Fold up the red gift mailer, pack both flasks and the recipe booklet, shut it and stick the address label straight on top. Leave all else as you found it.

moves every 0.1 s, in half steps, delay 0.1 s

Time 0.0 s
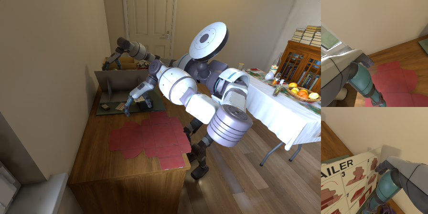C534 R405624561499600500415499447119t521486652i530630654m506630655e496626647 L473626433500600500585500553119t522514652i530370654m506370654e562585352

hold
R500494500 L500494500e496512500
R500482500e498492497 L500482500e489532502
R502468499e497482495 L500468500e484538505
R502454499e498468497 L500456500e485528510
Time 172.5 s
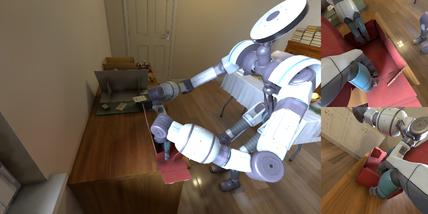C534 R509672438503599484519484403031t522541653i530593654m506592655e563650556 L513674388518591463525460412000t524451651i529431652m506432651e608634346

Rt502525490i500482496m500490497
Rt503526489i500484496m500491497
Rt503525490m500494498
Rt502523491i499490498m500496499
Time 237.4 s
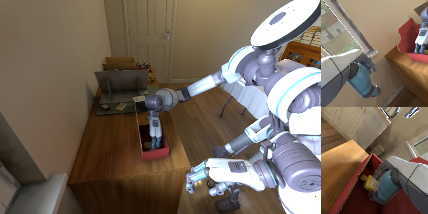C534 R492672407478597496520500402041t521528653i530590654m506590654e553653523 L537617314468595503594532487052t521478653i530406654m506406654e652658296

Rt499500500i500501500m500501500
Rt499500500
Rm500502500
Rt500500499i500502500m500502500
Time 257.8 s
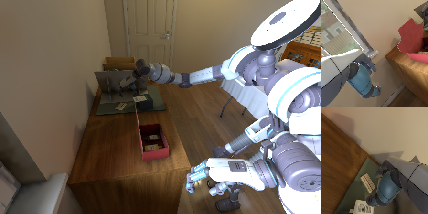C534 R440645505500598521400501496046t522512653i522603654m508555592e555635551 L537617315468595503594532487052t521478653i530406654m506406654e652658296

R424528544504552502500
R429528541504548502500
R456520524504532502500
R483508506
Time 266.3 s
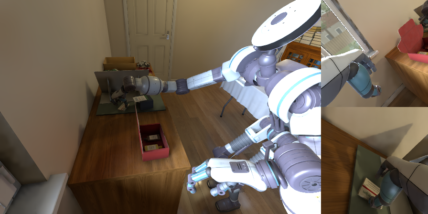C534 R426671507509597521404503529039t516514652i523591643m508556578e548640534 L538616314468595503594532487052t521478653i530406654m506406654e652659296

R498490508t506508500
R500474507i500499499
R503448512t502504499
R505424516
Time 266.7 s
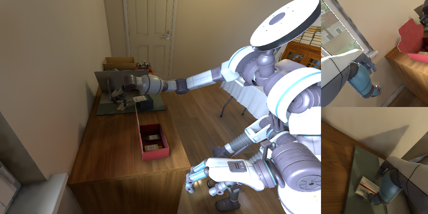C534 R425666509507597522404500529030t522522652i524590642m508556578e549639537 L537617315468595503594532487052t521478653i530406654m506406654e652659296

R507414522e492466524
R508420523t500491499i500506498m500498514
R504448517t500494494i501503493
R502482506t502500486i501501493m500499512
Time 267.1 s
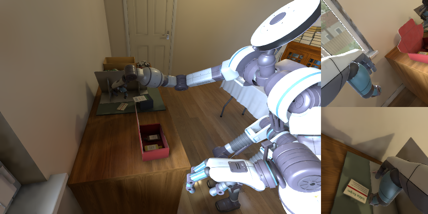C534 R427650513506597522404499529036t522517650i524593639m508554589e547633541 L537616315468595503594532487052t521478653i530406654m506406654e652659296

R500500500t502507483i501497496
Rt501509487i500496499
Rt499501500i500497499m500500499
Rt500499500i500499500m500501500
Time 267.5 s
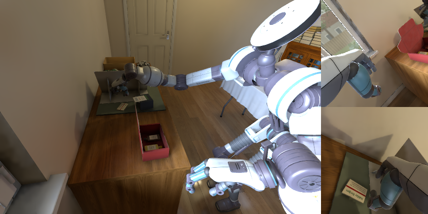C534 R427650513506597522404500529026t524525635i525589635m508554593e547633541 L537617314468595503594532487052t521478653i530406654m506406654e652659296

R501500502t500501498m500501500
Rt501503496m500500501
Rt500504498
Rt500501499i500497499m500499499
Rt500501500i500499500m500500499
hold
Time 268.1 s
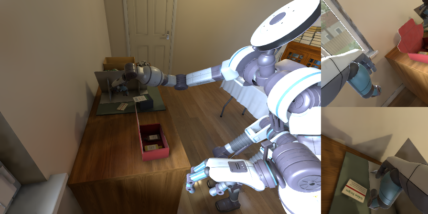C534 R427650513506597522404500529023t524527633i525588635m508554592e547633541 L537617314468595503594532487052t521478653i530406654m506406654e652659296

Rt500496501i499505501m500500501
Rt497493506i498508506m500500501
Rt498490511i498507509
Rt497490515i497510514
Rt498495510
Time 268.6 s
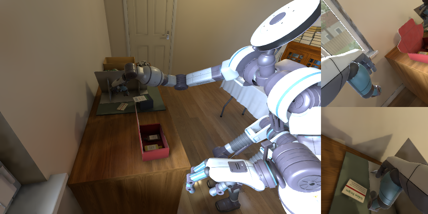C534 R427650513506597522404500529036t522519642i523596643m508554593e547633541 L537617314468595503594532487052t521478653i530406654m506406654e652659296

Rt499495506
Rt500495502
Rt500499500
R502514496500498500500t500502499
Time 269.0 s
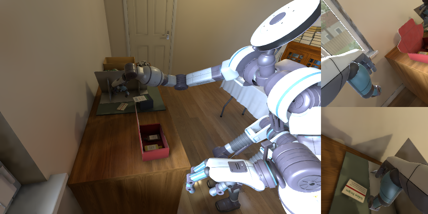C534 R427650513506597522404500529046t520512650i521602651m508554593e547633541 L537617314468595503594532487052t521478653i530406654m506406654e652659296

R504540488500494500500t500504499
R507562481500492500500t500502500
R509568480500492500500t501501500
R506560484500492500500t501500500
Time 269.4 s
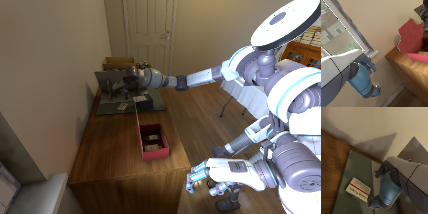C534 R428658510506597522403500525042t520515650i521602651m508554593e550638541 L537617315468595503594532487052t521478653i530406654m506406654e652659296

R502550489t500499500
R500540493t500499500
R498538494
R498538494t500499500
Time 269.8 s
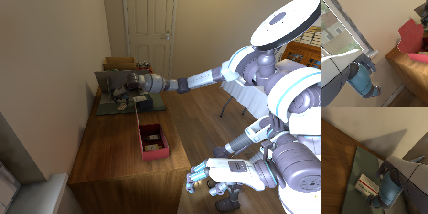C534 R428668508505597522403500522043t521515650i521602651m508554593e552641539 L537617314468595503594532487052t521478653i530406654m506406654e652659296

R498536494t499499500e506508498
R500526496
R502520499t498501500
Rt498501500
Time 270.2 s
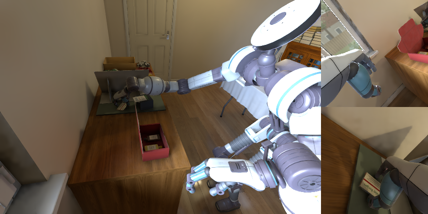C534 R428672507504597522403499523043t520515649i521602651m508554593e553642539 L538616314468595503594532487052t521478653i530406654m506406654e652659296

hold
Ri501499501
Rt502503496i501496495
Rt505507487i503492489
Rt505510484i503489485
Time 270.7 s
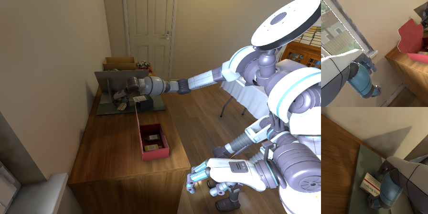C534 R428673507505597522403499523041t519516647i522600648m508554593e553642539 L538617314468595503594532487052t521478653i530406654m506406654e652659296

Rt504510488i503491489
Rt500500503i500499502m500500499
Rt499499506i499499505m500500496
Rt499499505i500498503
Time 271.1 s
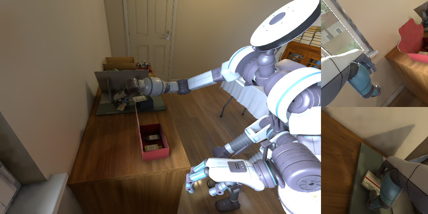C534 R428674507505597522403500522030t523523638i524594639m508554593e553643539 L537616314468595503594532487052t521478653i530406654m506406654e652659296

Rt501503497i501496496m500500496
R500506500m500500496
R500506500t501504496
R500504500
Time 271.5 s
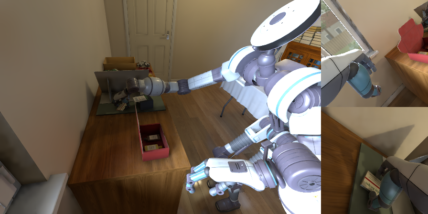C534 R428675507505597522403500522031t524522637i524593638m508554587e553643539 L537617315468595503594532487052t521478653i530406654m506406654e652659296

hold
Rm500500499
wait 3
R500492500
R500482500
